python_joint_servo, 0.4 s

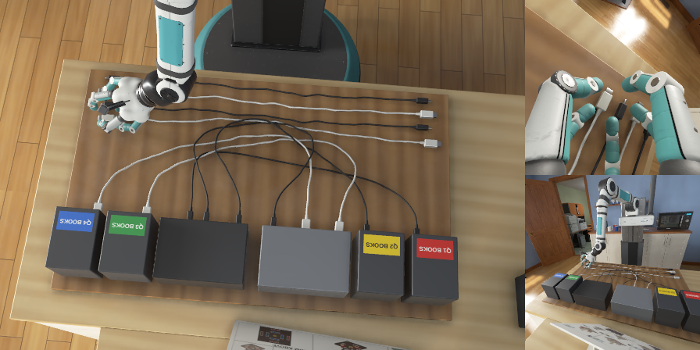R joints 23 67 99 80 -42 89, 500 -367 62, 1 -72 -70, -95 21 -22, 50, tips 0 -33 147, 31 -11 146, 20 27 147, -20 27 147, -31 -10 147. Torso joints 852. Base. Camera 1075 31 1412, -31 -2 -95, -7 100 0
arm.servo_j([0.403, 1.176, 1.722, 1.403, -0.730, 1.551])
arm.gripper.move(0.050)
arm.move_thumb(0.000, -0.033, 0.147)
arm.move_index(0.031, -0.011, 0.146)
arm.move_middle(0.020, 0.027, 0.147)
arm.move_ring(-0.020, 0.027, 0.147)
arm.move_little(-0.031, -0.010, 0.147)
torso.move(0.852)
base.move(0.000, 0.000, 0.000)

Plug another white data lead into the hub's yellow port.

arm.servo_j([0.425, 1.243, 1.660, 1.373, -0.726, 1.561])
arm.gripper.move(0.051)
arm.move_middle(0.019, 0.027, 0.147)
arm.move_ring(-0.020, 0.026, 0.147)
